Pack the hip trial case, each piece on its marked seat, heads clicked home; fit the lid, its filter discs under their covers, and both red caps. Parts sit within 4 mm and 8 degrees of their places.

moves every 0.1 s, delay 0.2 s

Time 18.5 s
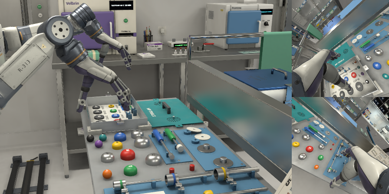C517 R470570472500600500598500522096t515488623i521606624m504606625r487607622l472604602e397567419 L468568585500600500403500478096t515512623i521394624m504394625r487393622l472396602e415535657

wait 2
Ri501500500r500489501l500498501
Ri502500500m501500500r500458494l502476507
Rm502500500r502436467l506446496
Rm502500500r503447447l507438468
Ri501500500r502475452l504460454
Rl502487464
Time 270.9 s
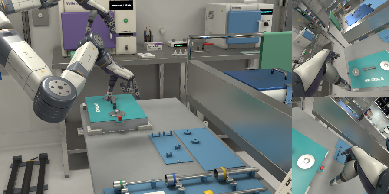C517 R479589559501600501599499517067t515491624i515602625m506544574r490541565l478540559e438567478 L451539628500600500412500453096t515512623i521394624m504394625r487393622l472396602e382505684

R516499469500497500500
R510500481
R505500490
hold
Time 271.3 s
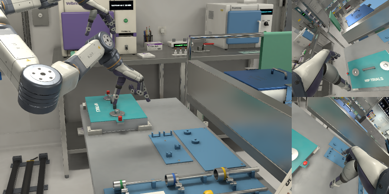C517 R486588545500600500598500522072t515488623i515606624m506544574r490540566l479539559e433555463 L452539628500600500412500453096t515512623i521394624m504394625r487393622l472396602e382506684

hold
hold
hold
hold
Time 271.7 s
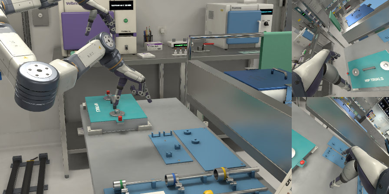C517 R488588543500600500598500522072t515488623i515606624m506544574r490540566l479539559e432553460 L451539628500600500412500453096t515512623i521394624m504394625r487393622l472396602e382505684

hold
hold
hold
hold
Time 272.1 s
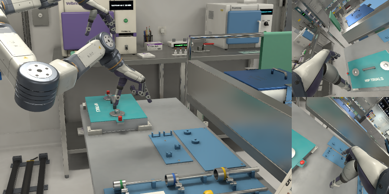C517 R488588543500600500598500522072t515488623i515606624m506544574r490540566l479539559e432553460 L451539628500600500412500453096t515512623i521394624m504394625r487393622l472396602e382505684

hold
hold
hold
hold
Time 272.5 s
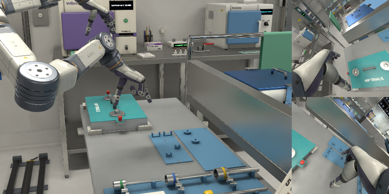C517 R488588543500600500598500522072t515488623i515606624m506544574r490540566l479539559e432553460 L451539628500600500412500453096t515512623i521394624m504394625r487393622l472396602e382505684

done
